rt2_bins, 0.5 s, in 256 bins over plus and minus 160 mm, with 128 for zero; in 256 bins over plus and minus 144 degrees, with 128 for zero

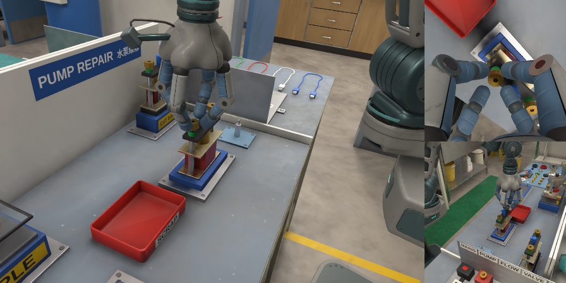R 486 319 151, 0 0 -100, 22 -98 0, 28, tips 0 -23 157, 24 0 157, 0 23 157, -24 0 157. Camera 187 699 408, 47 -70 -54, -80 -60 7

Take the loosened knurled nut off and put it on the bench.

0 128 128 123 128 128 105 211 128 128 128 128 128 128 128 128 128 128 128 128
